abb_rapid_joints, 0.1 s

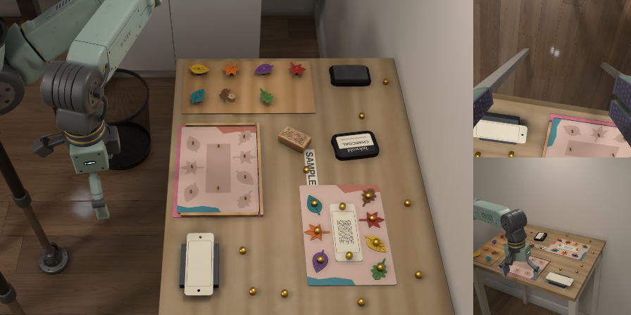R joints -26 111 64 129 58 95 64, 445 -229 129, 0 0 -100, -11 99 0, 116. Torso joints 566. Base. Camera 633 -871 1016, 5 61 -79, 100 -7 0
MoveAbsJ [-26.2,110.6,63.9,129.5,57.5,95.3,63.9], vmax, fine, tool0;
g_MoveTo 115.7;
Set_torso [566.1];
Set_base [0.0,0.0,0.0];

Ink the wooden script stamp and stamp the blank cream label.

MoveAbsJ [-34.7,111.3,65.0,128.2,57.9,94.9,54.5], vmax, fine, tool0;
g_MoveTo 75.7;
